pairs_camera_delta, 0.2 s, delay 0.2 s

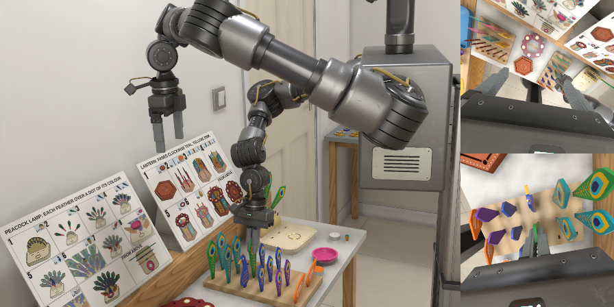R 66 279 1491, -3 99 15, -86 -10 50, 4. L -148 -32 1246, 6 95 29, 27 -30 92, 110. Base. Camera 1571, -6 -95 -29

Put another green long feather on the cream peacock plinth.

R: position x=-3 y=-42 z=+6 rotation rx=+1.4 ry=+0.5 rz=-1.2 grip=-4 | L: position x=+0 y=+0 z=+0 | base forward=+0 left=+0 turn_left=+0.0
